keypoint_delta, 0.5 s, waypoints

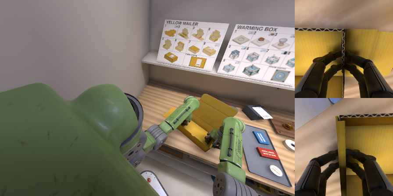R 448 722 250, 0 100 0, -66 0 75, 6, tips 19 -12 145, 18 10 145, -18 10 144, -18 -12 145. L 290 721 419, 6 100 6, -66 -1 75, 0, tips 19 4 145, 18 -8 145, -18 -6 145, -18 6 145. Base. Head 54 46. Camera 742, 0 72 69, 100 0 0

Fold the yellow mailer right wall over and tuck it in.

R501499499495501506501501499t500501500i500499500m500499500r500501500 L501501499498499503498500503t500474482i500541467m500539471r500461471 B500500500
